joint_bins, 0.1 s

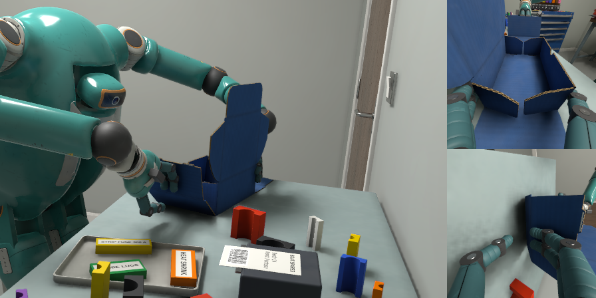R joints 52 71 -51 94 132 -59 -78, 456 -185 55, -1 81 -59, -1 58 81, 27, tips 0 -23 146, 12 21 147, -12 22 147. L joints 53 67 -57 95 143 -49 3, 456 133 51, 2 -91 -42, -100 -2 -1, 126, tips 0 80 143, 12 -78 145, -12 -77 145. Torso joints 474. Base. Camera 1015 -1120 393, -41 89 -21, 89 44 9

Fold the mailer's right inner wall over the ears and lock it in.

133 128 125 132 130 132 132 55 128 128 128 128 128 128 128 128 128 128 129 128 129 128 128 128 254 128 135 126 128 122 126 128 122 126 128 128 128 128
